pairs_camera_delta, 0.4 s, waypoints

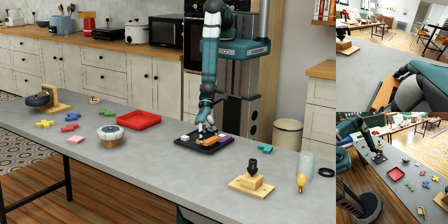R 177 112 1673, 32 95 -3, -72 23 -65, 57, tips 16 -1 124, 15 98 126, 6 45 63. Base. Camera 1561, -1 -95 -33

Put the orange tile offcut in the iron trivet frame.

position x=+9 y=+7 z=+5 rotation rx=+0.2 ry=-0.7 rz=-0.5 grip=-15 thumb thumb_x=+0 thumb_y=+21 thumb_z=+0 index index_x=+0 index_y=-19 index_z=+2 middle middle_x=+0 middle_y=+0 middle_z=+1
